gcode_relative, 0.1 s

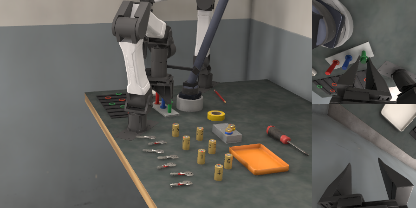R 301 -236 976, 10 3 -99, 3 100 3, 75. L 32 107 904, 0 0 -100, -30 96 0, 22. Camera -741 1737 1481, 43 -85 -31, -89 -46 2

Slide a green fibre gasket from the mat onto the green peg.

T2 G91 G1 X0.2 Y-0.2 Z-5.0 A0.0 B-0.2 C-0.2 S12.4
